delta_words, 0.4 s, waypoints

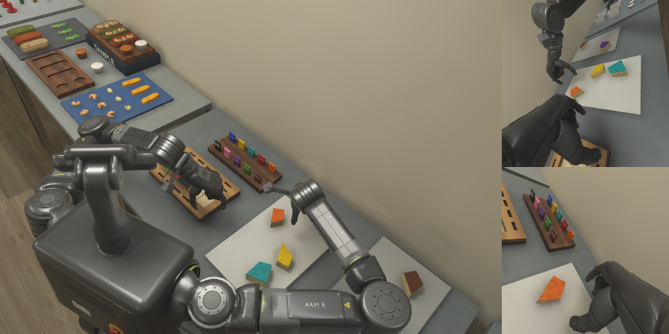R 192 899 680, -1 100 0, 25 0 97, 48, tips 15 4 125, 15 90 125, 6 44 74, -10 41 66, -22 39 60. L -71 872 665, -1 100 0, -100 -1 6, 46, tips 15 -5 125, 15 -89 126, 6 -43 74, -10 -40 66, -21 -39 60. Base. Camera 986, 4 73 69, 100 -6 0

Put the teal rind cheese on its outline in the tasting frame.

R right 134 near 80 ccw 16 open 1t500500500i500500500m500500500r500500500l500500500 L right 118 down 21 near 117 cw 20t500500500i500500500m500500500l500500500 B500500500
